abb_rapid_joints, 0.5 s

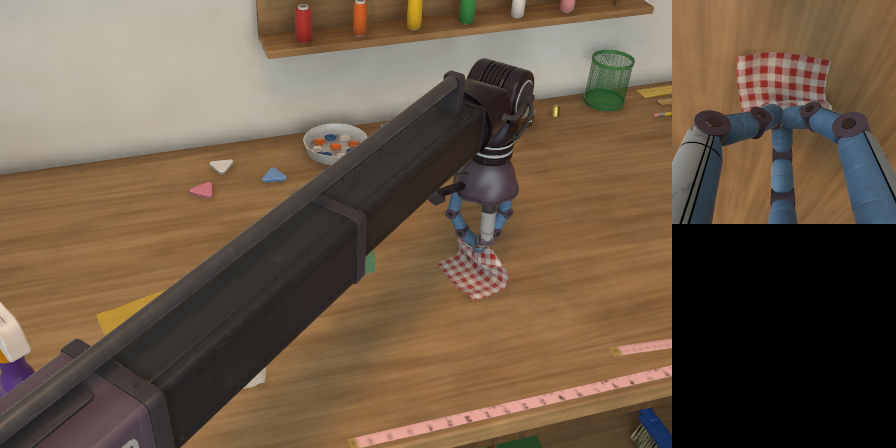R joints 6 246 242 0 -90 -36, 973 -97 863, 0 0 -100, 86 50 0, 0, tips 0 -9 144, 5 3 142, -8 3 142. Torso joints 629. Camera 84 -362 1580, 69 39 -60, 49 -87 0
MoveAbsJ [6.0,245.6,242.4,0.0,-90.1,-36.2], vmax, fine, tool0;
g_MoveTo 0.2;
Set_thumb [0.0,-9.2,143.8];
Set_index [5.4,3.0,141.7];
Set_middle [-8.3,2.9,142.3];
Set_torso [628.7];

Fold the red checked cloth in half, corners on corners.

g_MoveTo 25.1;
Set_thumb [0.0,14.7,126.8];
Set_index [-20.6,-11.5,118.6];
Set_middle [20.7,-11.8,117.4];
Set_torso [612.5];
